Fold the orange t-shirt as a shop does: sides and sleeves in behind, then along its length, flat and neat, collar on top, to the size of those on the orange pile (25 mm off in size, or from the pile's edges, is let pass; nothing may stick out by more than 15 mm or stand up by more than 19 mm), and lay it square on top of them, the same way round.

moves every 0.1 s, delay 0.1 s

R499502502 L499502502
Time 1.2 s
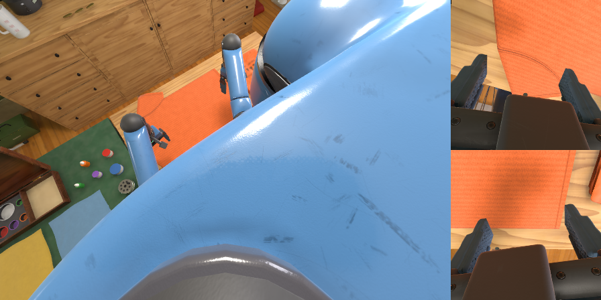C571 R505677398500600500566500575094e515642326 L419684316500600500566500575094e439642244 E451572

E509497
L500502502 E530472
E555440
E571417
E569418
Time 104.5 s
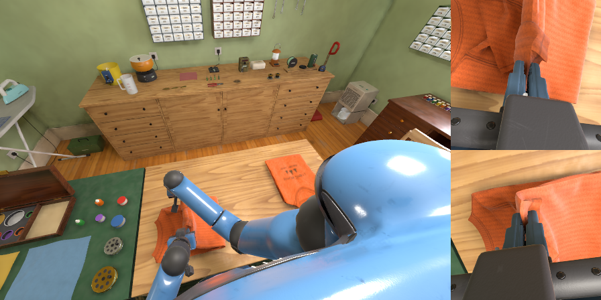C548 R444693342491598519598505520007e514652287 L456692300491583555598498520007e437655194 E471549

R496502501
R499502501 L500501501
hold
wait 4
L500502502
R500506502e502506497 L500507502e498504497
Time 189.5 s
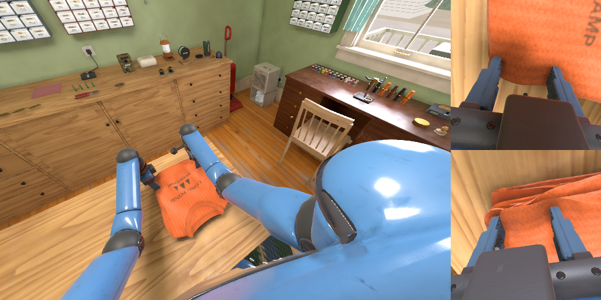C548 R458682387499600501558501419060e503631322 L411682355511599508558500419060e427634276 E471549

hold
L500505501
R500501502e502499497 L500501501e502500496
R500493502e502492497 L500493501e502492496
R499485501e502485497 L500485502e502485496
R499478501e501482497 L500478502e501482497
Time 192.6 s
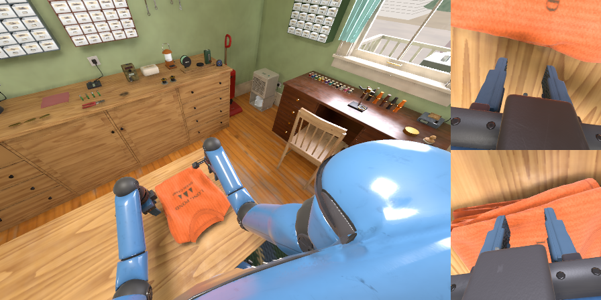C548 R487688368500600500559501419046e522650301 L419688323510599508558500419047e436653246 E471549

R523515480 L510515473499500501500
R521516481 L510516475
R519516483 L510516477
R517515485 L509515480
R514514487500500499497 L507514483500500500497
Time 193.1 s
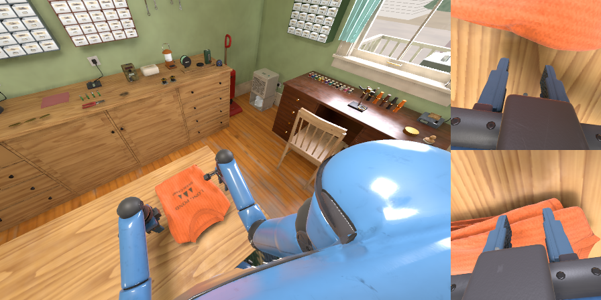C548 R499695357499600500559500419042e531655287 L425695307509599507558500419043e441657230 E471549

R511512489 L506512487
R508510492 L505510491
R504506496 L502506495499500500500
R501503500 L500503499
hold
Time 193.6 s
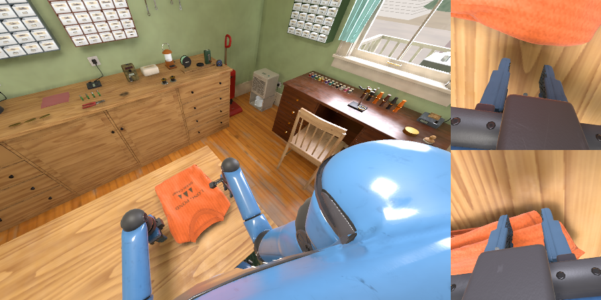C548 R505700351500600500559500419039e535657280 L428700300509599507558500419040e443658222 E471549

hold
hold
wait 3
R500501501 L500501501
hold
hold
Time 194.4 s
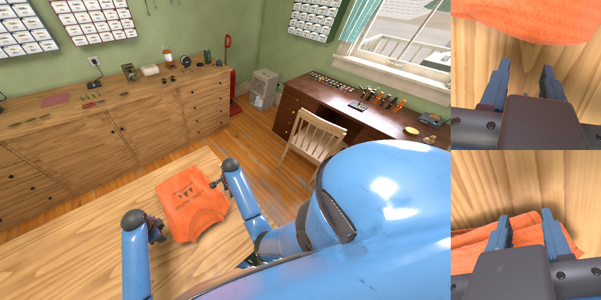C548 R505700351500600500559500419039e535657280 L428700300509599506558500419040e443658222 E471549

hold
R499505501500500500504 L501504501500500501503
R498508501500500500508 L502508502499500501508
R497510501 L503510503499500501500
R496512501500500500509 L503511504499500502510
R496511501 L502510503
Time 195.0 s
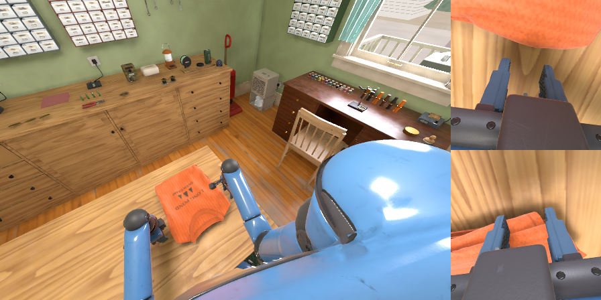C548 R504702351500600500559500419047e535657280 L429702300507600506558500419040e443658222 E471549

R497509501 L502508503499500501500
R497505501 L502505503
R497503500 L503503503
R496502499 L504502503
R495502498 L504502504
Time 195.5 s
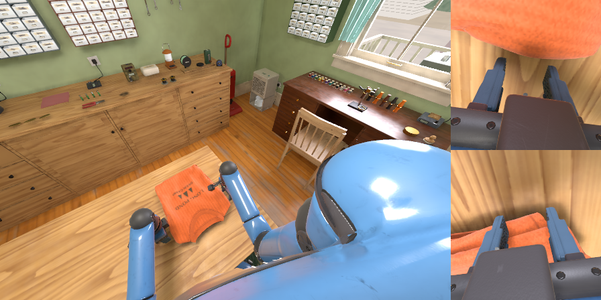C548 R502705350500600500559500419050e534657279 L431705301505600504558500419050e443658223 E471549

R495501497 L505502505
R494502497 L506502505
R493502497 L506502505
R493502496 L506502506
R493502496 L506501506
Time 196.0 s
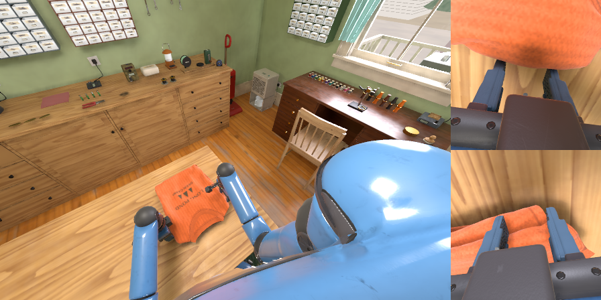C548 R499705348500600500559500419050e534657279 L434705303505600504558500419050e443658224 E471549

R493502497 L507501506
R493502497 L507502506
R494502497 L506502506
R495502497 L505502505
R495502497 L505502504
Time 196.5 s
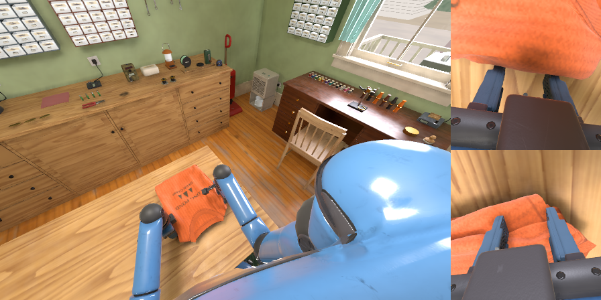C548 R496705346500600500559500419050e534657278 L437706306505600504558500419050e443657226 E471549

R495502498 L504502504
R496502499 L502502503
L501502502
hold
hold
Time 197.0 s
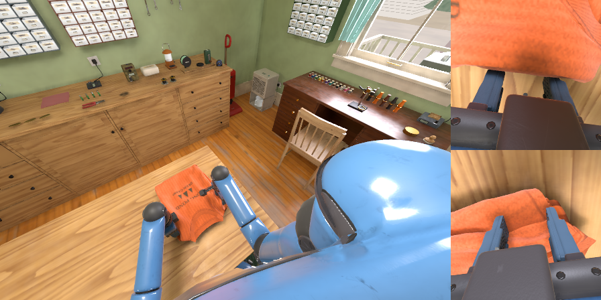C548 R494705344500600500559500419050e534657278 L439706307506600504558500419050e443657227 E471549

hold
R501501502 L498501500
R502499503 L496501499
R504497504 L495501498
R505497505 L494500497
R506498506 L493500496
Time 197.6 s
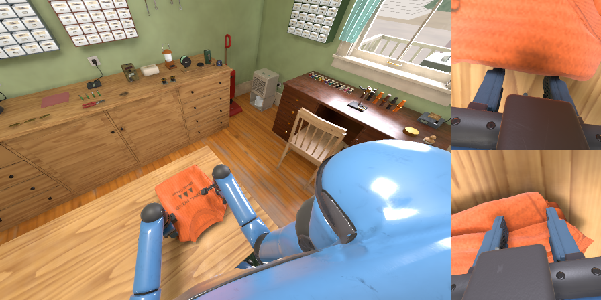C548 R495704345500600500559500419050e534657278 L438705306506600504558500419050e443657226 E471549

R507498506 L492500496
R508499507 L492500496
R508499507 L492500495
R508500507 L492500495
R509500507 L491500496
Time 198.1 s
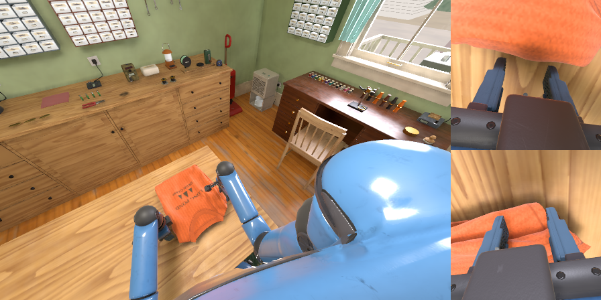C548 R500702348500600500559500419050e534657279 L433704303506600504558500419050e443658224 E471549

R508501507 L492500496
R507501507 L494501497
R506502506 L495501498
R504502504 L496501499
R502501503
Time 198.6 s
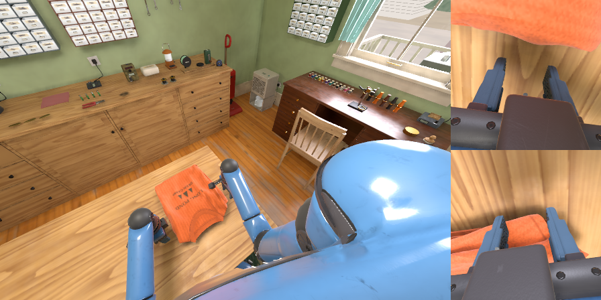C548 R504702351500600500559500419050e534657280 L430704301506600504558500419050e443658223 E471549

L499501500
hold
R500502501
R500503501500500500503 L500502502500500500503
R498505503 L500503504
